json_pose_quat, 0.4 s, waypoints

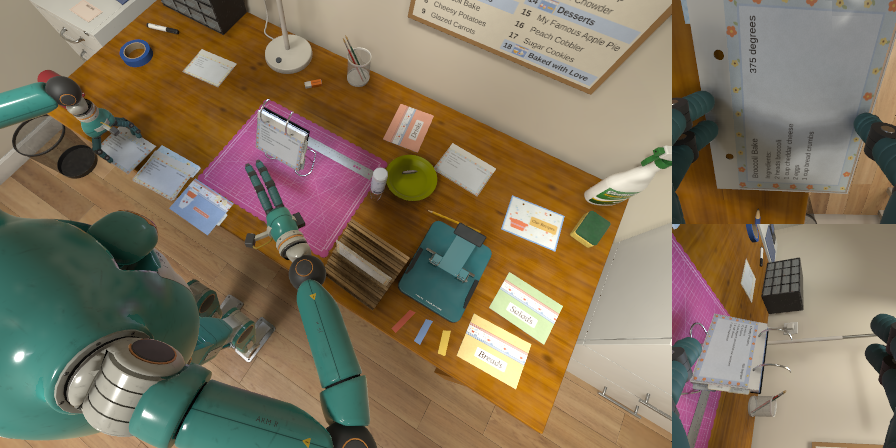R 396 -126 283, 45 88 -15, 17 8 98, 120, tips 0 -69 145, 12 68 147, -12 68 146. L 333 459 55, -1 -2 -100, -100 -1 1, 99, tips 0 60 145, 12 -56 146, -12 -56 146. Base. Camera 218 -458 948, 28 20 -94, 55 -83 -1
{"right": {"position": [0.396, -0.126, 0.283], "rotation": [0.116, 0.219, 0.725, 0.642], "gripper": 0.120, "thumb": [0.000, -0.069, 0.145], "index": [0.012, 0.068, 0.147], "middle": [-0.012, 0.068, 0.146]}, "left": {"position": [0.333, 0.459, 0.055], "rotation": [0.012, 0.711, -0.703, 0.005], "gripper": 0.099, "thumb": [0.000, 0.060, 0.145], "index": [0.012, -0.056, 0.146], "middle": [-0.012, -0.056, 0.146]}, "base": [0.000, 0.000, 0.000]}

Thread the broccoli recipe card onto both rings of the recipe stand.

{"right": {"thumb": [0.000, -0.070, 0.145], "index": [0.012, 0.068, 0.146], "middle": [-0.012, 0.068, 0.147]}, "left": {"position": [0.324, 0.499, 0.024], "rotation": [0.003, 0.709, -0.705, -0.001], "gripper": 0.084, "thumb": [0.000, 0.050, 0.146], "index": [0.012, -0.048, 0.147], "middle": [-0.012, -0.048, 0.147]}}
